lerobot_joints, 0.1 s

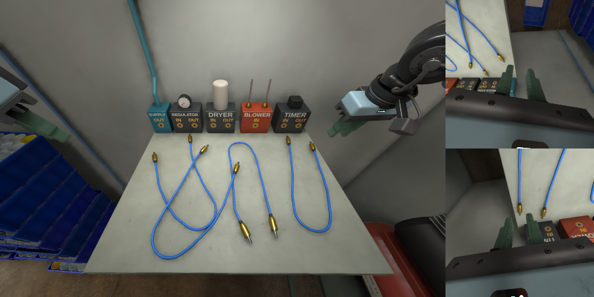R joints 138 61 -90 108 -90 89 -137, 536 -319 124, 28 2 -96, -8 100 0, 25. L joints 152 72 -89 121 -76 96 -146, 440 328 196, 29 -9 -95, 30 95 0, 25. Torso joints 339. Base. Head 0 45. Camera 217 0 382, 70 0 -71, 0 -100 0
{"right_j1.pos": 137.7, "right_j2.pos": 61.0, "right_j3.pos": -90.5, "right_j4.pos": 108.3, "right_j5.pos": -89.5, "right_j6.pos": 88.6, "right_j7.pos": -136.9, "right_grip.pos": 23, "left_j1.pos": 152.3, "left_j2.pos": 71.8, "left_j3.pos": -89.5, "left_j4.pos": 120.8, "left_j5.pos": -75.8, "left_j6.pos": 95.6, "left_j7.pos": -146.4, "left_grip.pos": 23, "t1.pos": 339.3, "forward.pos": 0.0, "left.pos": 0.0, "turn_left.pos": 0.0, "pan.pos": 0.0, "tilt.pos": 45.4}

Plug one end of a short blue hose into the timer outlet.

{"right_j1.pos": 133.3, "right_j2.pos": 56.6, "right_j3.pos": -92.2, "right_j4.pos": 102.3, "right_j5.pos": -94.6, "right_j6.pos": 84.8, "right_j7.pos": -132.1, "right_grip.pos": 23, "left_j1.pos": 152.3, "left_j2.pos": 71.9, "left_j3.pos": -89.5, "left_j4.pos": 120.9, "left_j5.pos": -75.7, "left_j6.pos": 95.6, "left_j7.pos": -146.4, "left_grip.pos": 23, "t1.pos": 339.3, "forward.pos": -0.2, "left.pos": 0.0, "turn_left.pos": 0.0, "pan.pos": 0.0, "tilt.pos": 45.4}
